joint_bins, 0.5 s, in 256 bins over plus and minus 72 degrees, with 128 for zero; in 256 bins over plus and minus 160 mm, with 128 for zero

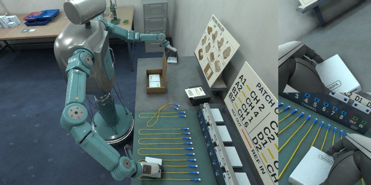R joints 32 82 -57 56 155 -37 -54, 422 -631 820, 9 30 -95, 99 -16 4, 55, tips 15 1 125, 16 98 126, 7 43 66. L joints 49 33 -32 62 64 -52 -2, 638 286 818, -1 -31 -95, -99 15 -4, 57, tips 15 3 125, 16 -94 126, 6 -43 67. Torso joints 293. Base. Camera 416 -858 1621, -7 68 -73, 100 2 -7

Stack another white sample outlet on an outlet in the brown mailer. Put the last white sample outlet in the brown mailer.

130 142 130 144 122 129 142 107 128 128 128 128 127 128 128 129 126 130 132 129 138 126 120 137 110 128 128 128 128 128 128 128 128 125 128 128 128 128
